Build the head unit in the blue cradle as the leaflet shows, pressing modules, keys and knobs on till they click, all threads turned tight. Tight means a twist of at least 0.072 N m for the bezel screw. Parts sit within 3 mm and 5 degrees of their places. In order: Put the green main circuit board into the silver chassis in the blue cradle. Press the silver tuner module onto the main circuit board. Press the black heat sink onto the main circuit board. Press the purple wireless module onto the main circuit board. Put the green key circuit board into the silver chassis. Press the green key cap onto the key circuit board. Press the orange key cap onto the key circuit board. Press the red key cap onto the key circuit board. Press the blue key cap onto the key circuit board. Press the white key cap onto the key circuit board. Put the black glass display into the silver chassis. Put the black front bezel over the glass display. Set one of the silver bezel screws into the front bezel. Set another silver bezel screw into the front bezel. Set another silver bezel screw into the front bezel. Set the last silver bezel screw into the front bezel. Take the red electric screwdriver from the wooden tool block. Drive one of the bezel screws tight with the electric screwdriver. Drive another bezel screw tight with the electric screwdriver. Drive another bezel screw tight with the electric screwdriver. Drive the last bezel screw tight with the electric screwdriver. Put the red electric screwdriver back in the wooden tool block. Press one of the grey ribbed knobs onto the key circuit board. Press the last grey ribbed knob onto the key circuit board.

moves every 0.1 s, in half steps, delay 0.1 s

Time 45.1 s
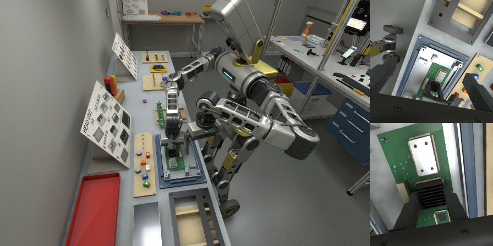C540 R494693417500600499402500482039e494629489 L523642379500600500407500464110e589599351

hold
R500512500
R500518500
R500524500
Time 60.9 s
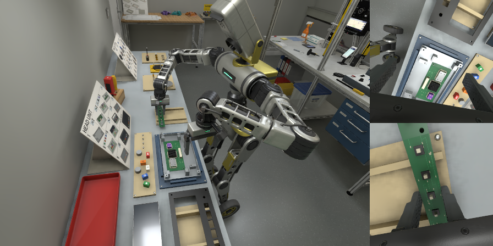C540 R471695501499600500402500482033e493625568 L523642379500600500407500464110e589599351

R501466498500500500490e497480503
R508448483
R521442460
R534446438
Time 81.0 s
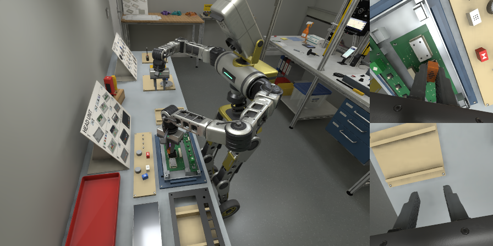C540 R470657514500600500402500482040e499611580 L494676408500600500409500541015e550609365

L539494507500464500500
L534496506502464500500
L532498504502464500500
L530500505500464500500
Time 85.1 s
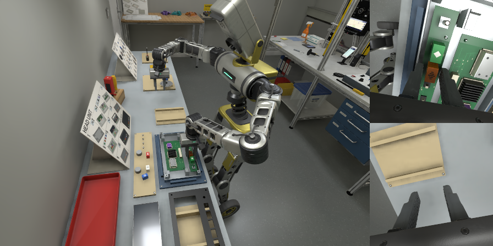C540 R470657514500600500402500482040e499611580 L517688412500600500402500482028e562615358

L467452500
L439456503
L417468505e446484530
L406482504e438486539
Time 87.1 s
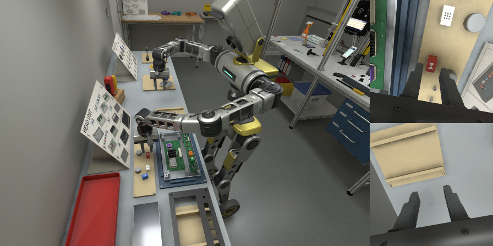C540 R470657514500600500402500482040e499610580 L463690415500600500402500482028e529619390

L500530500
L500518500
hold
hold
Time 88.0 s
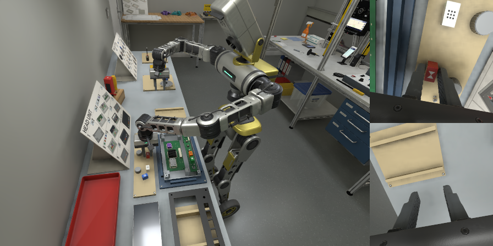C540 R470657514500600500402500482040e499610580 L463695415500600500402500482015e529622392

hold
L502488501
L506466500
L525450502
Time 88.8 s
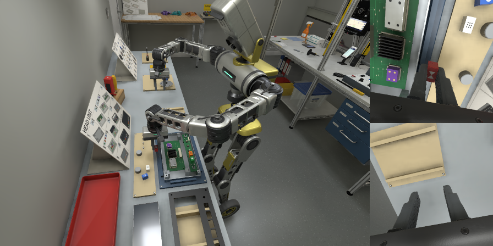C540 R470657514500600500402500482040e499611580 L477682416499600500402499482015e536615379

L604474510e552480445
L606480510
L606486510
L598498510
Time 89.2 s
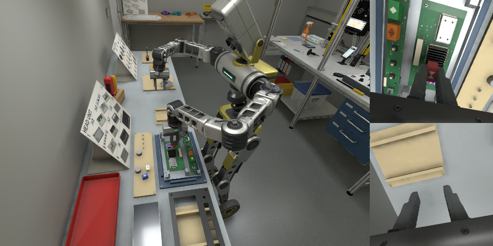C540 R470657514500600500402500482040e499611580 L502676419499600500402499482015e550610365

L585514509
L562530507
L530538505
L509532502
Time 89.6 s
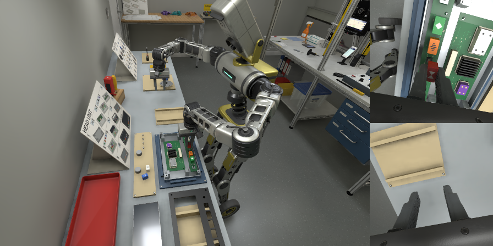C540 R470657514500600500402500482040e499611580 L515681420500600500402500482015e555612362

L502516500
hold
hold
hold
hold
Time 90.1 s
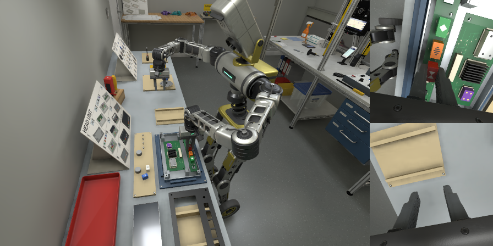C540 R470657514500600500402500482040e499611580 L516684420500600500402500482015e555614362

L500508500
L498518500
L498522500
L500518500
L500510500
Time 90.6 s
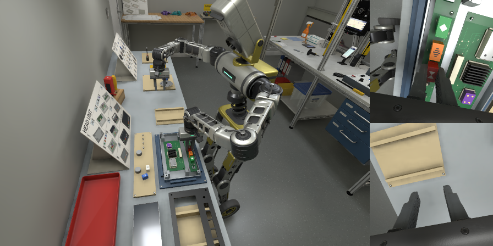C540 R470657514500600500402500482040e499611580 L516687420500600500402500482015e555616362

hold
hold
L500512500
L500518500
L500518500
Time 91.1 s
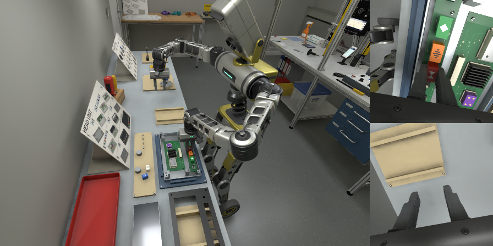C540 R470657514500600500402500482040e499611580 L516688420500600500402500482015e555616362

L500516500
L500510500
L500504500
hold
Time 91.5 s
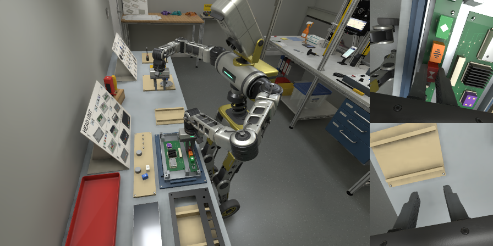C540 R471657514500600500402500482040e499611580 L516688420500600500402500482015e555616362

hold
L500504500500500500513
hold
hold
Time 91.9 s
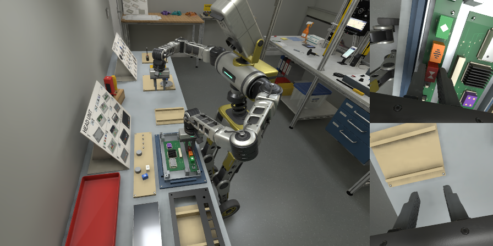C540 R470657514500600500402500482040e499611580 L516688420500600500402500482028e555616362

hold
L500496500
L500478498e501484498
L495458495e503474495
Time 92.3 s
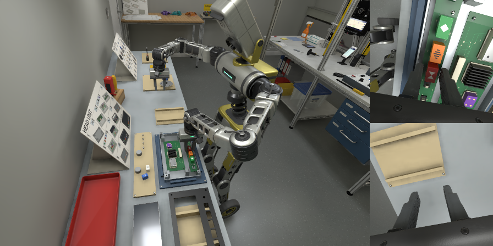C540 R470657514500600500402500482040e499611580 L516688420500600500402500482028e555616362

L475450484e501468496
L457452470500502500500
L454466466500514500500
L461482471500526500500
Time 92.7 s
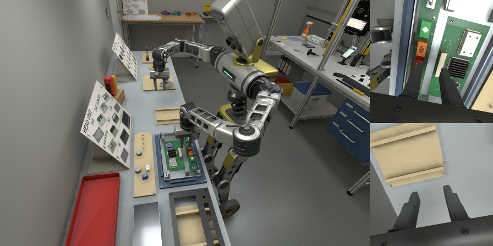C540 R470657514500600500402500482040e499611580 L508677415500600500401500486028e555609361

L467490475500532500500
L467494477500534500500
L467496475500536500500
L464496472500536500500
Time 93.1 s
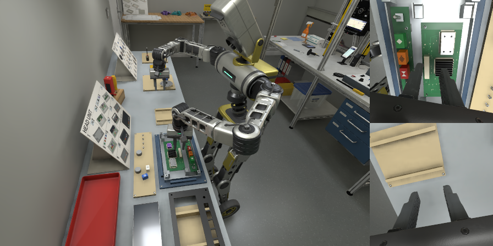C540 R470657514500600500402500482040e499611580 L502675410500600500400500509028e555609362

L461496471500536500500
L457498470500536502500
L454500466500536502500
L452500465498536500500
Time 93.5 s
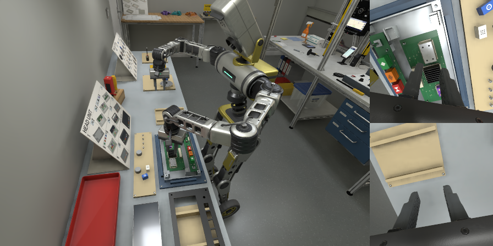C540 R470657514500600500402500482040e499611580 L493675403500600501407500536028e553609363

L454500466498536500500e477496516
L457502470500536500500e479496516
L461504471500536502500
L464504474500536502500
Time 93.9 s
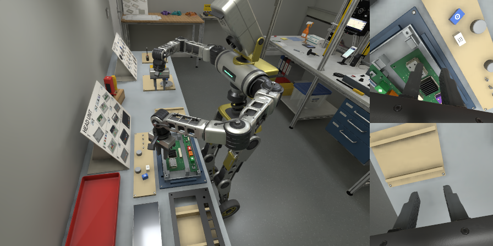C540 R470657514500600500402500482040e499610580 L483675396501600500420500560028e548608366

L467502477498536500500
L470504479498536500500
L472506478500536502500
L472508478500534502500
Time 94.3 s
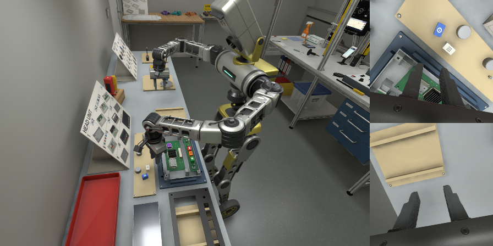C540 R470657514500600500402500482040e499610580 L475676390500600500442500582028e544610370

L459518469500522500500
L447528462
L457536470
L477534483
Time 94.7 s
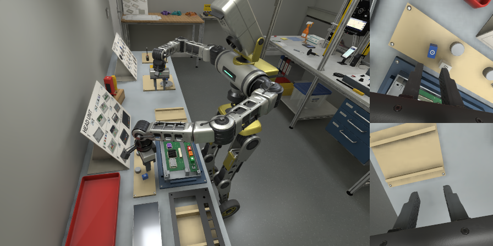C540 R470657514500600500402500482040e499610580 L466680384501600501451500587028e538613376

L492520494
L498506499
hold
hold
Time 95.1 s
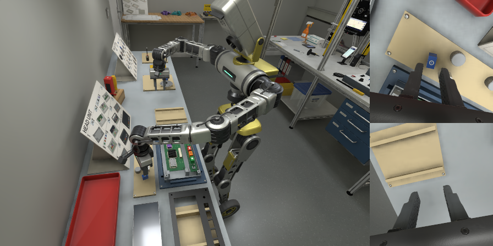C540 R470657514500600500402500482040e499610580 L465684382500600500451500587028e535616380

L500512500
L500524500498502500500
L500534502
L500538500
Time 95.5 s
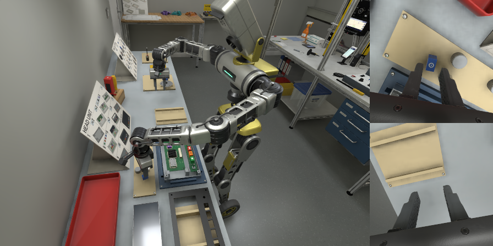C540 R470657514500600500402500482040e499610580 L465688383500600500451500587028e535617381

L500536500
L500530500
L500518500
hold
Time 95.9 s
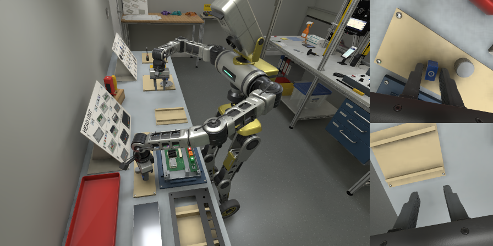C540 R470657514500600500402500482040e499610580 L465695383500600500451500587028e534621383

hold
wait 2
L500498500500500500472
hold
L500500500
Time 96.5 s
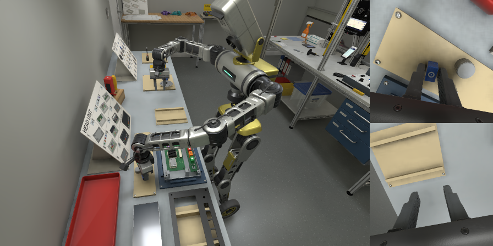C540 R470657514500600500402500482040e499610580 L465695383500600500451500587015e534622383

hold
L502488501
L505466505e507474480
L516448514
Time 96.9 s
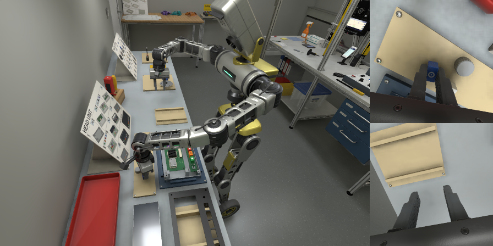C540 R470657514500600500402500482040e499610580 L465693383500600500451500587015e535621382

L538442534
L546452542502492500500
L541470537502480500500
L533482531502470500500
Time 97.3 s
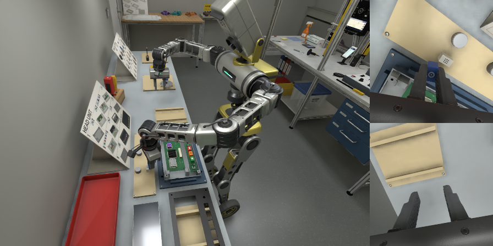C540 R470657514500600500402500482040e499611580 L473682390499600500447500585015e541614373

L530486527500464498500
L530488529500462498500e510486489
L533488533502462500500
L538488536502462500500
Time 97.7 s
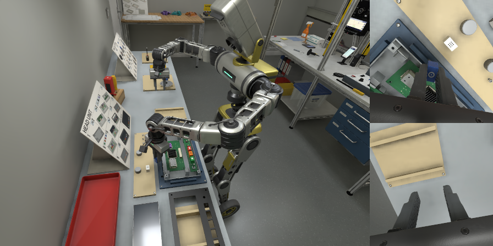C540 R470657514500600500402500482040e499611580 L479679396500600499426500568015e544611369

L542488537500462500500
L546488542500462500500
L549488545500462500500
L546488544500464498500
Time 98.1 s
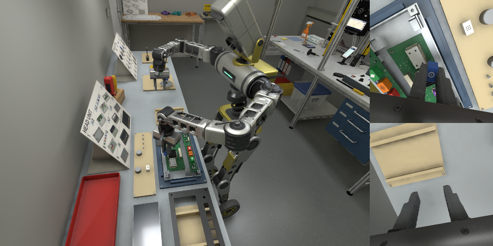C540 R470657514500600500402500482040e499611580 L489676405499600500410499544015e548609366

L543490540501462498500
L541494539502462500500e503490497
L540496535500462500500e503490497
L535498532500462500500
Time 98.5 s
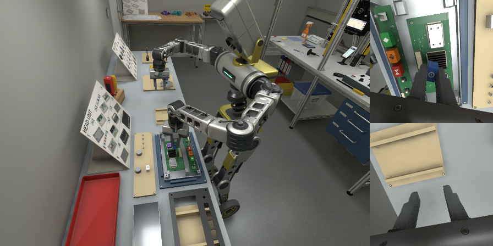C540 R470657514500600500402500482040e499611580 L499674414499600500401499516015e550608365

L530500529502462500500
L530502529501466498500
L535502530500470498500
L538512536500480500500
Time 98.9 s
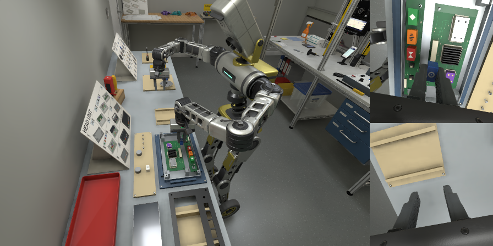C540 R470657514500600500402500482040e499611580 L506674421500600500401500489015e550608365

L543528540500490500500
L538538534
L519540518
L505532505
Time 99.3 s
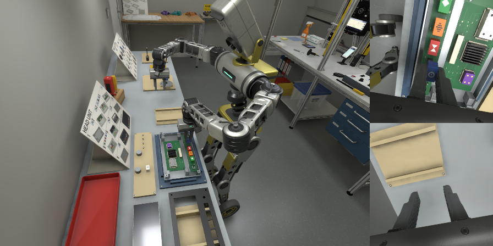C540 R470657514500600500402500482040e499611580 L514682429500600499402500482015e548613367

L500516500
hold
hold
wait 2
L500510500
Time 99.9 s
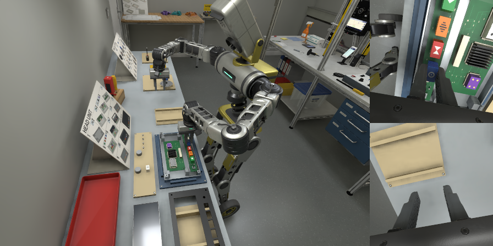C540 R470657514500600500402500482040e499611580 L514684429500600500402500482015e548614367

L500518500
L500520500
L500518500
hold
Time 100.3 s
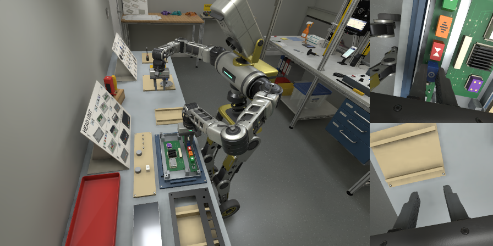C540 R470657514500600500402500482040e499611580 L514687429500600500402500482015e548616367

L500504500
hold
hold
L500510500
L500516500
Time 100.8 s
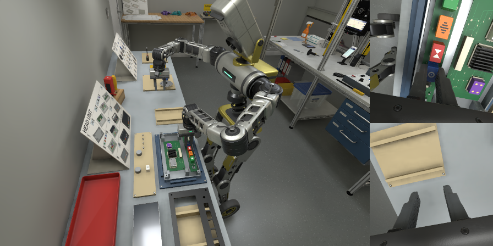C540 R470657514500600500402500482040e499611580 L514688429500600500402500482015e548616367

L500518500
hold
L500512500
L500506500
L500504500
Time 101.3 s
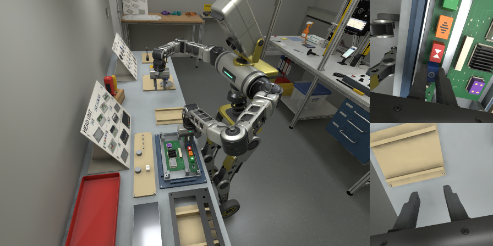C540 R471657514500600500402500482040e499611580 L514688429500600500402500482015e548617367

hold
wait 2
L500504500500500500513
hold
hold
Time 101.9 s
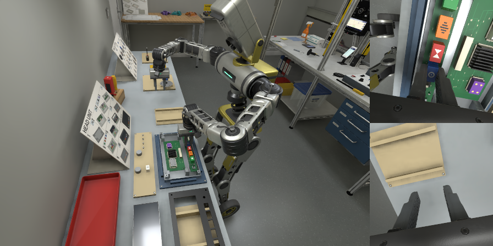C540 R470657514500600500402500482040e499611580 L514688429500600500402500482023e548617367

hold
L500496500
L498480499
L495462495e501472496
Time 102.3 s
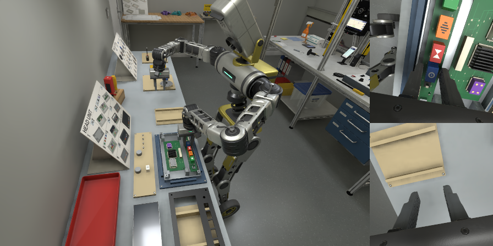C540 R470657514500600500402500482040e499611580 L514688429500600500402500482028e548617367

L479452483
L459454469
L440466460
L429478450500498500500
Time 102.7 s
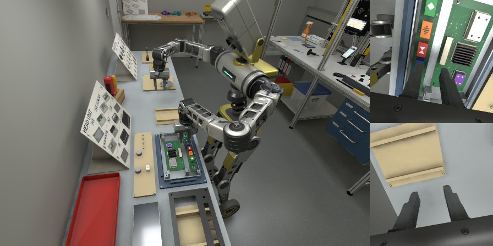C540 R470657514500600500402500482040e499611580 L506677422500600500402500482028e549610366

L424488445
L423494443500498500500
L422498444500498500500
L422502444500498500500e474496521
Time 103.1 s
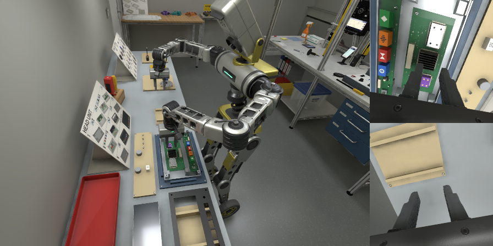C540 R470657514500600500402500482040e499611580 L491675412500600500402500481028e547610367

L422506444499496502500
L422510446499496502500
L429520450
L439530456
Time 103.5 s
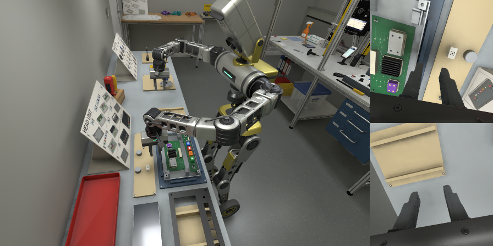C540 R470657514500600500402500482040e499611580 L472678398500600500402501478028e539611375

L460536471
L480534487
L493522496
hold
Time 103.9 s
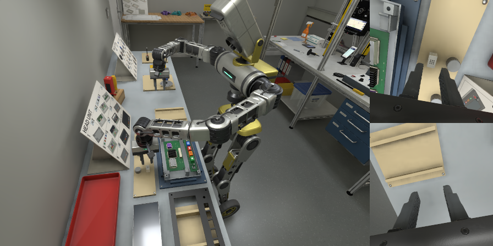C540 R470657514500600500402500482040e499611580 L466684394500600500402500478028e536615379

hold
L500500500
L500502500
L500512500500498500500
L502522500
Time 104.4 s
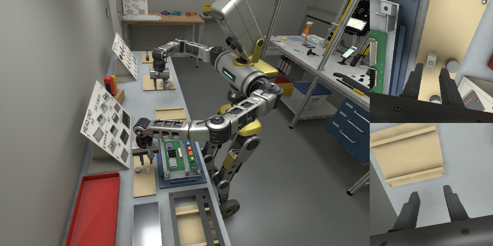C540 R470657514500600500402500482040e499611580 L466685394500600500402500478028e536616380

L500532500
L500536500
L500536500
L500530500
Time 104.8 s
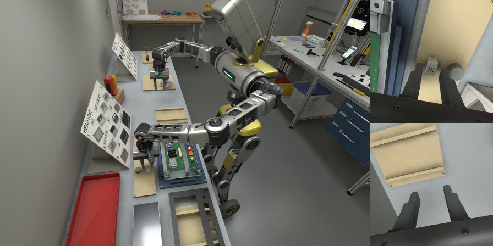C540 R470657514500600500402500482040e499611580 L466692394500600500403500477028e535619381

L500516500
L500504500
hold
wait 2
L500500500500500500472
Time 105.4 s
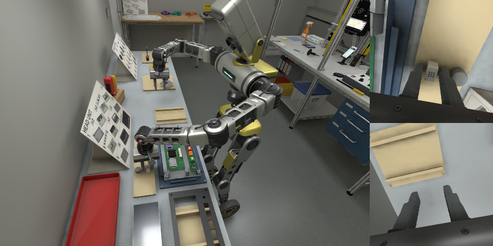C540 R470657514500600500402500482040e499611580 L466695394500600500403500478028e535621382

hold
hold
hold
L500488502e498486499
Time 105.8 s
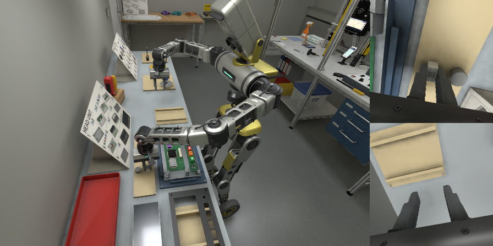C540 R470657514500600500402500482040e499611580 L466695394500600500403500478015e535621382

L503466503
L519448516
L540444535
L557448552
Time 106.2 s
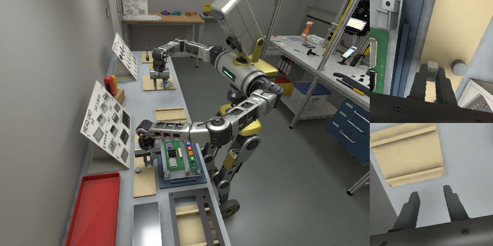C540 R470657514500600500402500482040e499611580 L469687397499600500403499478015e536617379

L568458563501502498500
L573468568501504498500e524476473
L576474569
L579480573500502498500
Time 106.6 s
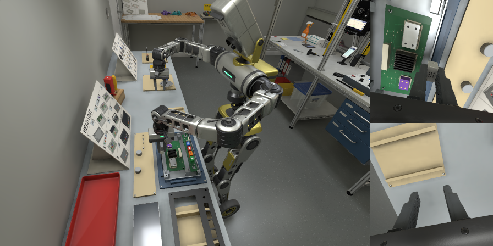C540 R470657514500600500402500482040e499611580 L486677412499600500402499479015e544610370

L579484575
L579488573502504500500
L576494571502504500500e497496503
L570508565e488502511
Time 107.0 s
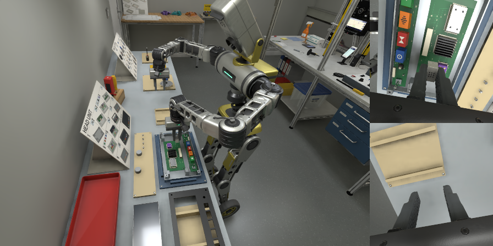C540 R470657514500600500402500482040e499611580 L501674426499600500402499481015e545609369

L560524557e485512514
L541536539
L520540520
L507532504
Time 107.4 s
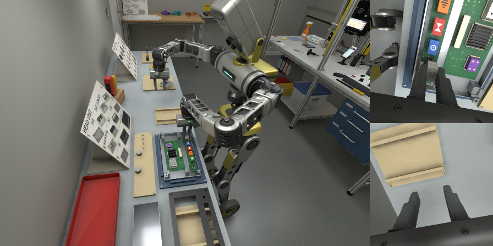C540 R470657514500600500402500482040e499611580 L512680437500600500402500482015e542611372

L502516500500502500500
hold
hold
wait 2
L498510500
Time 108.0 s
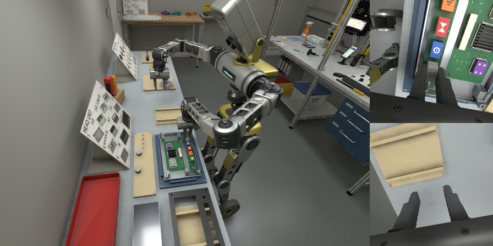C540 R470657514500600500402500482040e499611580 L513683437500600500402500483015e542614372

L498520500
L500522500
L500518500
L500512500
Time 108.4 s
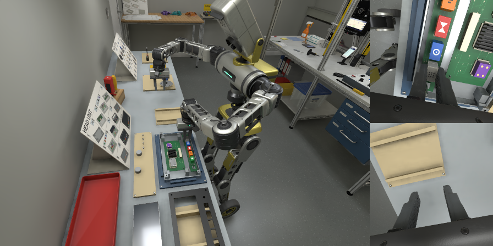C540 R470657514500600500402500482040e499611580 L513687437500600500402500483015e542616373

hold
hold
L500510500
L500518500
hold
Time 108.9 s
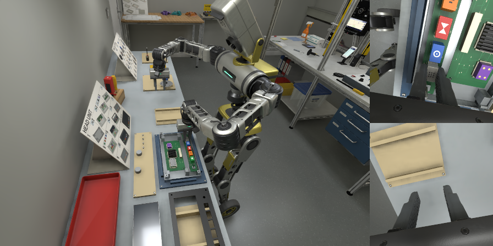C540 R471657514500600500402500482040e499611580 L513688437500600500402500483015e542616373

hold
L500512500
L500506500
hold
